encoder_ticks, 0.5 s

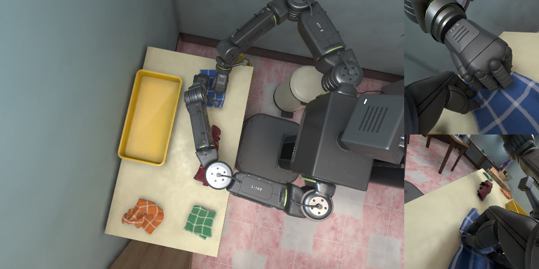R joints 85 56 -97 108 113 -53 -53, 445 -142 14, 0 1 -100, -5 100 1, 0, tips 10 29 105, 18 41 105, 4 42 105, -11 40 103, -23 40 92. L joints 84 5 -95 69 105 -48 -31, 522 -138 14, 0 -1 -100, -6 100 -1, 0, tips 12 -29 106, 18 -41 105, 4 -41 106, -10 -38 102, -23 -40 92. Torso joints 587. Base. Camera 452 147 995, 2 -7 -100, -96 -27 0
3012,2688,940,3278,3333,1445,1446,0,10,29,105,18,41,105,4,42,105,-11,40,103,-23,40,92,3002,2107,963,2832,3238,1500,1700,0,12,-29,106,18,-41,105,4,-41,106,-10,-38,102,-23,-40,92,587,0,0,2048

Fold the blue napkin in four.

3041,2698,950,3295,3332,1413,1472,0,16,62,89,15,23,96,4,34,101,-10,39,102,-23,41,92,3023,2105,976,2838,3242,1480,1715,0,16,-63,89,16,-25,97,4,-30,101,-10,-39,102,-23,-41,92,586,0,0,2048
